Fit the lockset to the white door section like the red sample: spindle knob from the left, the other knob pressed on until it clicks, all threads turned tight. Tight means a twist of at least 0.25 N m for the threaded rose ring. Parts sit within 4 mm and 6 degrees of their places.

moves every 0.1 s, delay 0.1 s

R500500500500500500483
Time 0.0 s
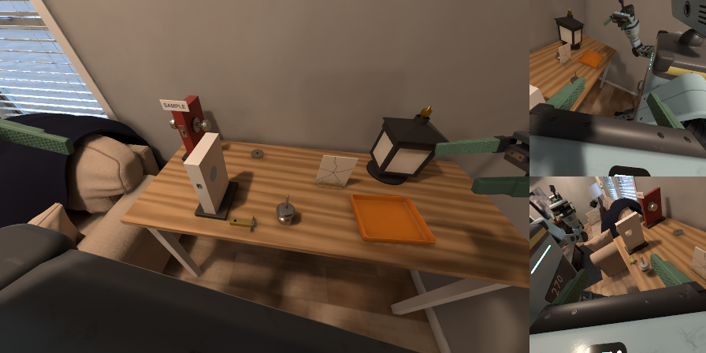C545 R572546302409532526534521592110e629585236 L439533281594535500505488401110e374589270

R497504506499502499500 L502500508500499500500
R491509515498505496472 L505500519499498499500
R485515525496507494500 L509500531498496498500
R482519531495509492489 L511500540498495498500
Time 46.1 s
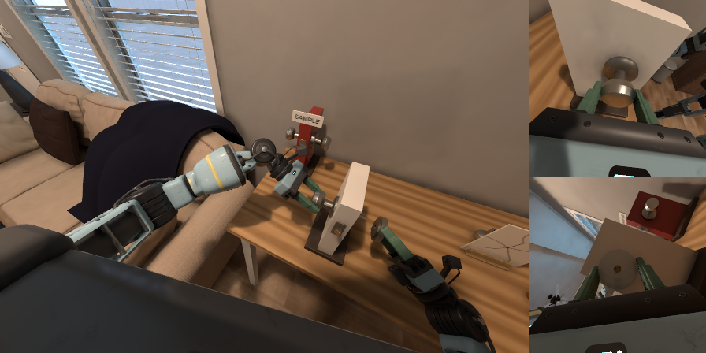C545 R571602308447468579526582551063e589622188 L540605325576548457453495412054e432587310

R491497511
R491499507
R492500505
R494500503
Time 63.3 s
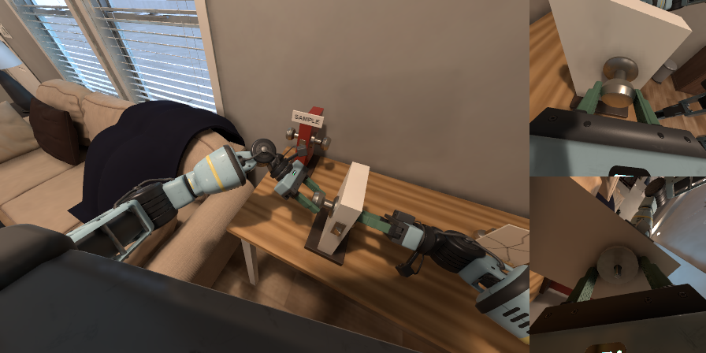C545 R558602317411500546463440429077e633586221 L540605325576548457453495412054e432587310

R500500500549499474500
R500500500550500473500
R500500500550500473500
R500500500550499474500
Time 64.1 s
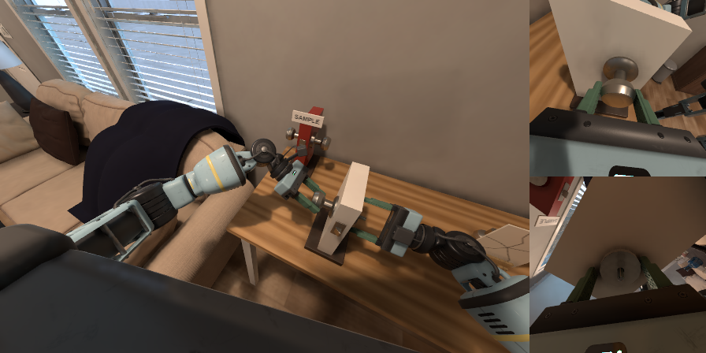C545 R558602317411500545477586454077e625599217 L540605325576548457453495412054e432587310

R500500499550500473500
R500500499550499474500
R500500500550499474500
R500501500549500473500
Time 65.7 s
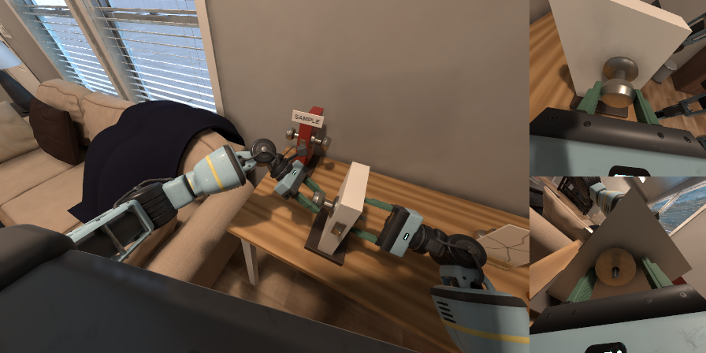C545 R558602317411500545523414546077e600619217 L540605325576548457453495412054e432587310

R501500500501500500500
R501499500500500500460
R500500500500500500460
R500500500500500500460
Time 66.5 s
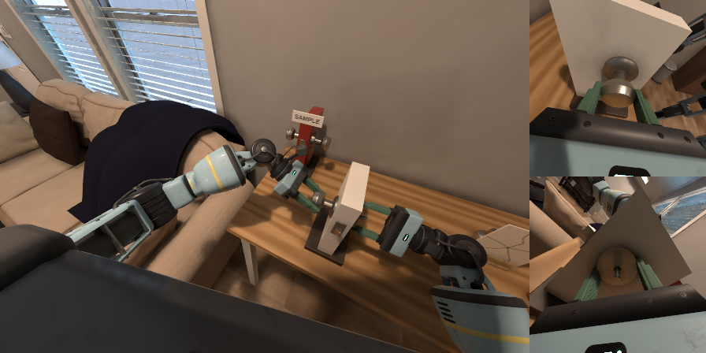C545 R558602317411501545522413545060e600619217 L540605325576548457453495412054e432587310

R501498501452501526500e511494498
R501498501450501527500
R501498502450501527500
R501498502450501527500
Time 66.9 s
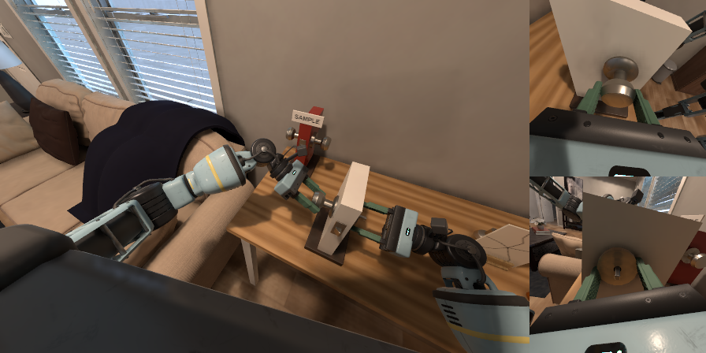C545 R557602316411501545542468585060e604617216 L540605325576548457453495412054e432587310

R502498502449501528500
R502498502449502528500
R502498503449501527500
R502498503449501527500
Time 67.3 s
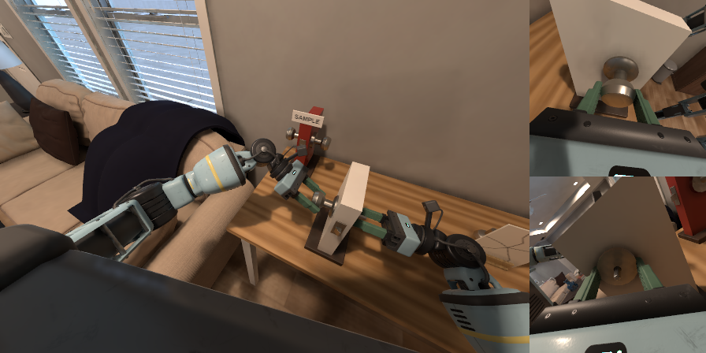C545 R557602316411500545539549578060e611613215 L540605325576548457454494412054e432587310

R502498503450501527500
R502498503450502527500
R502499504449501527500
R503499504450501526500
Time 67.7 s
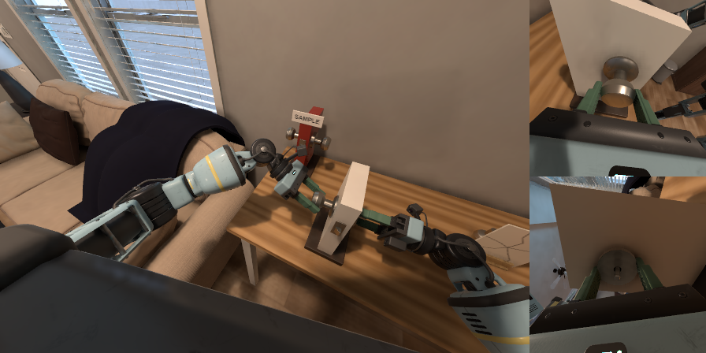C545 R557602316411500545510598520060e618607215 L540605325576548457454495412054e432587310

R503499504449501526500
R503499504448501527500
R503499504448501526500
R503500504448501526500
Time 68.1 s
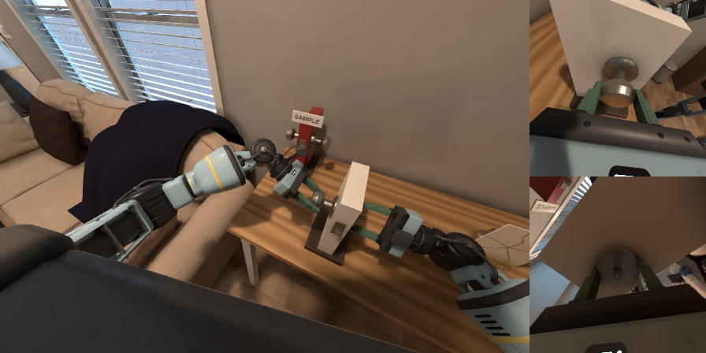C545 R557602316411499545474582449060e625600217 L540605325577548457454495411054e432587310

R502500504448501526500
R502500503449501526500
R502500503449501526500
R502500503449500526500
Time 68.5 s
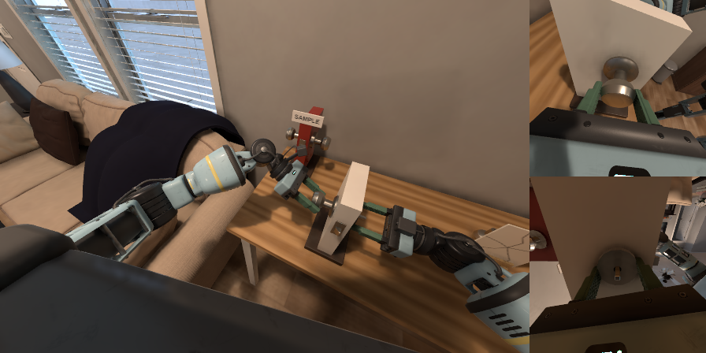C545 R557602316411499546455513412060e630592218 L540605325576548457454494411054e432587310

R502500502449500527500e507486506
R502500502449500527500
R501499502450500527500
R501499502452500525500
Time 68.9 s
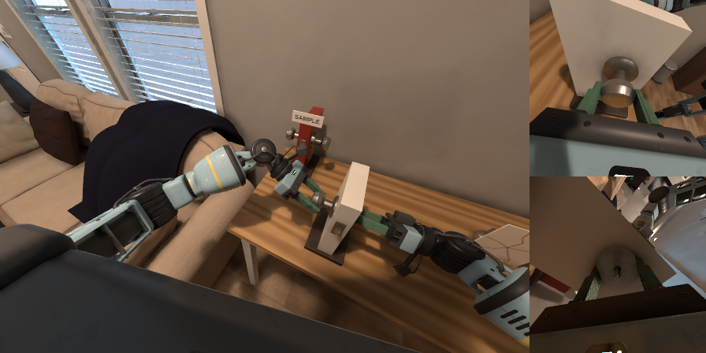C545 R558602317411500546465435433060e633586220 L540605325576548457454495412054e432587310

R501499502466500518500
R501499501483500510500
R501498502493501504500
hold
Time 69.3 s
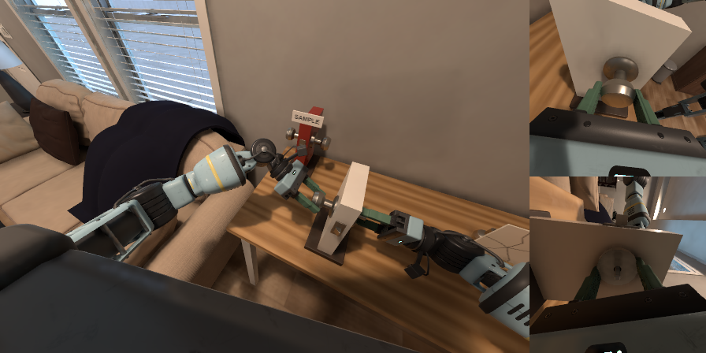C545 R557602317411500545486405473060e635582223 L540605325576548457453495412054e432587310

hold
R501498501499501501517
hold
R501499501
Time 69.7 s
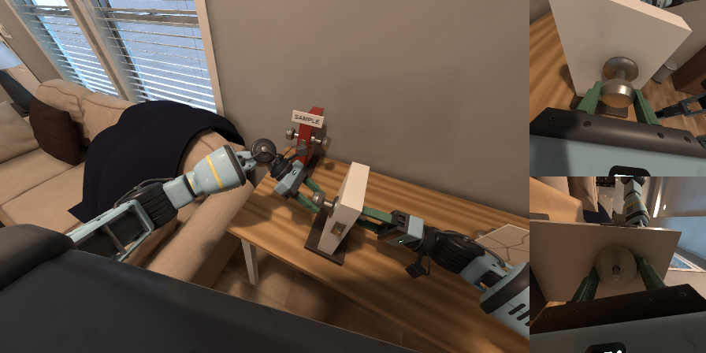C545 R558602317411500546487404475073e635582222 L540605325576548457453495412054e432587310

R501501500500500500500
R500501500503500498500
R500500500519500490500
R500500500536500480500
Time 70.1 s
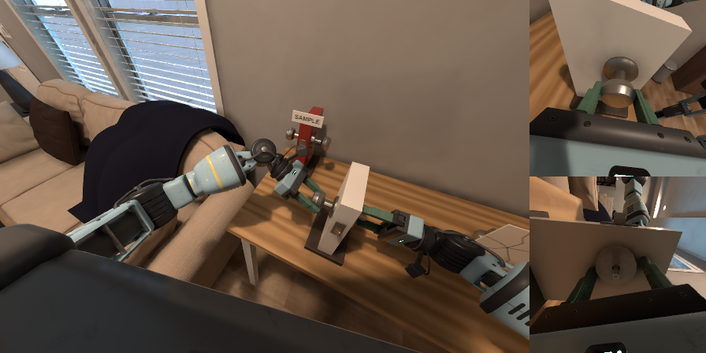C545 R558602317411500546485406470077e635582222 L540605325576548457453495412054e432587310

R500501499545500476500
R500500499547499475500
R500500500547500475500
R501500500547500475500
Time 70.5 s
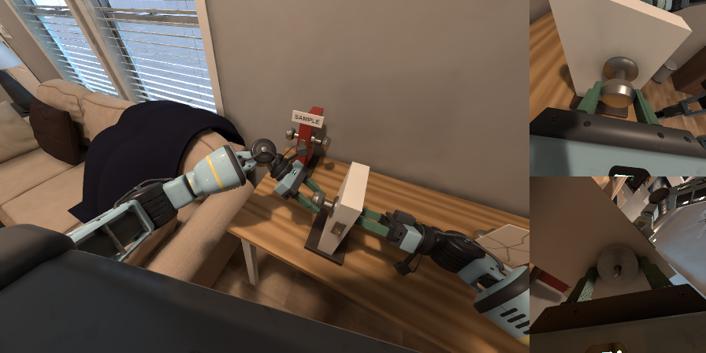C545 R558602317411500545460453421077e633587220 L540605325576548457453495412054e432587310

R500500500546500475500
R500500500546500475500e490517495
R500500500546499475500
R500500500546499475500
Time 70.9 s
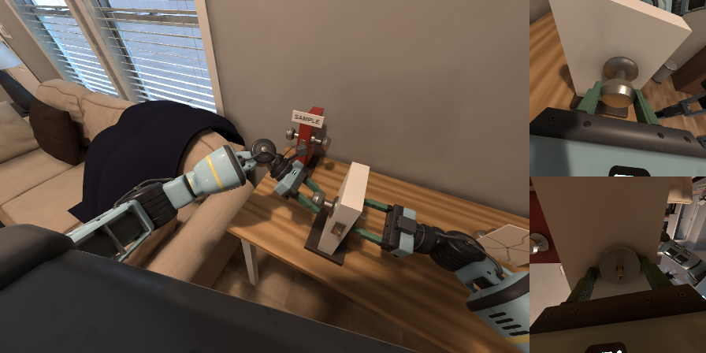C545 R558602317411500546455520413077e629593218 L540605325576548457453495412054e432587310

R500499500547500475500
R500500499547500476500
R500500500547500475500
R500501500546500475500
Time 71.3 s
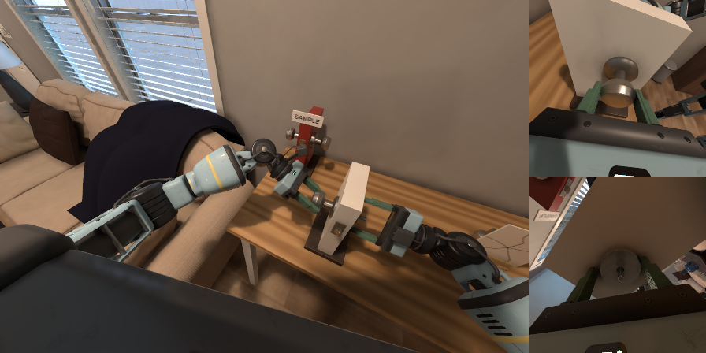C545 R558601317411500546479588458077e624600216 L540605325576548457453495412054e432587310

R500500500547499475500
R500500500547499475500
R500500500546500475500
R500500500546500476500
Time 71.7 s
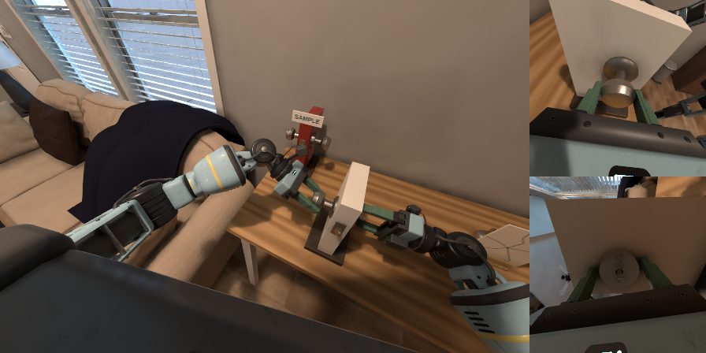C545 R558602317411500545514595527077e618606216 L540605325576548457453495412054e432587310

R500500500546499476500
R500500500543500477500
R500500500528500485500
hold
